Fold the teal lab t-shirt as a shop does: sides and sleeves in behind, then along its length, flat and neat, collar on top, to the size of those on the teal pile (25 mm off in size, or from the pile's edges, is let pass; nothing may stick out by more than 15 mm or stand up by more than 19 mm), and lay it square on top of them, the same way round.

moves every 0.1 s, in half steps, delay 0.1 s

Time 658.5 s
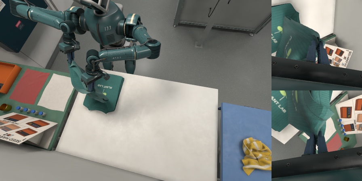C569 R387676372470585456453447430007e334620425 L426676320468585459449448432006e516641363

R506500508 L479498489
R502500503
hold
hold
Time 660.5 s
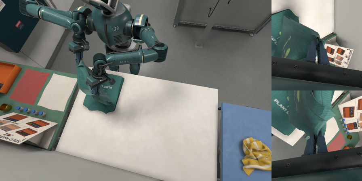C569 R402676372468585458448447433007e352618423 L436675316465585460444447436006e526642358

B498525497
B497527497
B497528496
B498530496
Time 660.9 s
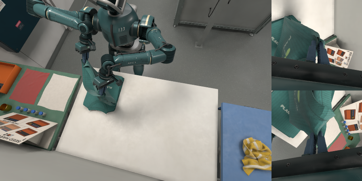C569 R411676371467585458448447433007e360618422 L444676315465585461444447436006e534642357

B498531496
B497533496
B497534495
B497535495
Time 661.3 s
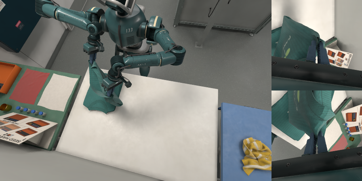C569 R425676369467585459447447434007e376618421 L457675312464585461443447437006e549642352

L500500500 B497536495
B497537496
B497537496
B497538495
